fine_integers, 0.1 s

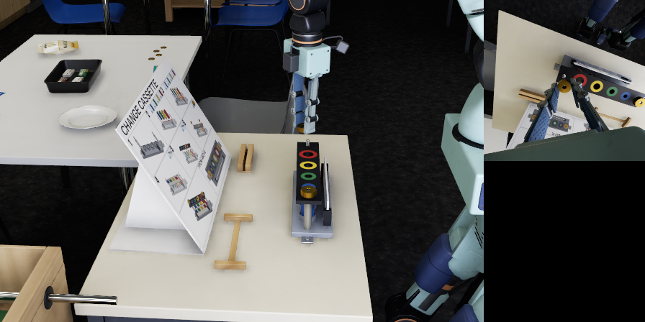R 383 -205 950, 0 -1 -100, -56 83 -1, 29. Base. Camera 408 1173 1548, 8 -89 -45, -100 -8 -2
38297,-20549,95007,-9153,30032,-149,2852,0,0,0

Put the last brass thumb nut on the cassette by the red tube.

38038,-20691,94819,-9217,30022,-83,1975,-5,0,0
